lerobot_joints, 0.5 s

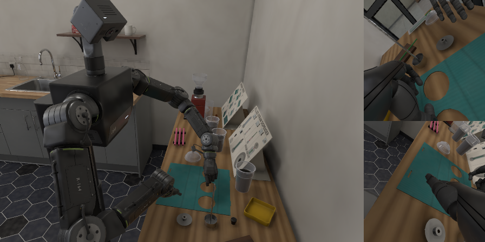R joints 20 38 -62 117 47 -64 -15, 302 -47 87, -10 -12 -99, 19 97 -14, 25, tips 47 87 63, 22 119 83, 4 129 86, -15 121 82, -33 102 74. L joints 55 45 -91 87 98 -36 -55, 463 139 74, 0 0 -100, -17 98 0, 22, tips 13 -15 90, 14 -64 91, 5 -36 63, -8 -34 55, -18 -33 50. Torso joints 928. Base. Camera 478 -726 808, -14 89 -43, 98 17 2
{"right_j1.pos": 20.0, "right_j2.pos": 38.1, "right_j3.pos": -62.2, "right_j4.pos": 117.4, "right_j5.pos": 46.6, "right_j6.pos": -64.3, "right_j7.pos": -15.2, "right_grip.pos": 30, "right_thumb_x.pos": 46.5, "right_thumb_y.pos": 86.8, "right_thumb_z.pos": 62.8, "right_index_x.pos": 21.9, "right_index_y.pos": 119.2, "right_index_z.pos": 83.3, "right_middle_x.pos": 3.9, "right_middle_y.pos": 128.8, "right_middle_z.pos": 85.7, "right_ring_x.pos": -15.1, "right_ring_y.pos": 121.4, "right_ring_z.pos": 81.8, "right_little_x.pos": -33.3, "right_little_y.pos": 101.6, "right_little_z.pos": 73.8, "left_j1.pos": 54.8, "left_j2.pos": 45.3, "left_j3.pos": -90.7, "left_j4.pos": 86.7, "left_j5.pos": 98.2, "left_j6.pos": -35.8, "left_j7.pos": -55.1, "left_grip.pos": 28, "left_thumb_x.pos": 13.0, "left_thumb_y.pos": -15.3, "left_thumb_z.pos": 90.3, "left_index_x.pos": 13.5, "left_index_y.pos": -64.0, "left_index_z.pos": 91.0, "left_middle_x.pos": 4.9, "left_middle_y.pos": -36.4, "left_middle_z.pos": 62.8, "left_ring_x.pos": -8.3, "left_ring_y.pos": -34.2, "left_ring_z.pos": 55.0, "left_little_x.pos": -18.2, "left_little_y.pos": -33.1, "left_little_z.pos": 49.9, "t1.pos": 927.6, "forward.pos": 0.0, "left.pos": 0.0, "turn_left.pos": 0.0}

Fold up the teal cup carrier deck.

{"right_j1.pos": 21.5, "right_j2.pos": 34.4, "right_j3.pos": -66.7, "right_j4.pos": 116.2, "right_j5.pos": 45.4, "right_j6.pos": -62.6, "right_j7.pos": -23.9, "right_grip.pos": 31, "right_thumb_x.pos": 46.8, "right_thumb_y.pos": 86.8, "right_thumb_z.pos": 63.1, "right_index_x.pos": 22.5, "right_index_y.pos": 120.7, "right_index_z.pos": 81.0, "right_middle_x.pos": 4.1, "right_middle_y.pos": 128.5, "right_middle_z.pos": 85.8, "right_ring_x.pos": -15.1, "right_ring_y.pos": 121.4, "right_ring_z.pos": 81.8, "right_little_x.pos": -33.3, "right_little_y.pos": 100.7, "right_little_z.pos": 73.7, "left_j1.pos": 54.8, "left_j2.pos": 45.3, "left_j3.pos": -90.7, "left_j4.pos": 86.7, "left_j5.pos": 98.3, "left_j6.pos": -35.8, "left_j7.pos": -55.1, "left_grip.pos": 28, "left_thumb_x.pos": 13.1, "left_thumb_y.pos": -15.3, "left_thumb_z.pos": 90.0, "left_index_x.pos": 13.5, "left_index_y.pos": -64.1, "left_index_z.pos": 91.0, "left_middle_x.pos": 4.9, "left_middle_y.pos": -36.4, "left_middle_z.pos": 62.2, "left_ring_x.pos": -8.4, "left_ring_y.pos": -33.8, "left_ring_z.pos": 55.4, "left_little_x.pos": -18.0, "left_little_y.pos": -33.1, "left_little_z.pos": 49.9, "t1.pos": 927.6, "forward.pos": 0.1, "left.pos": -0.2, "turn_left.pos": 0.0}
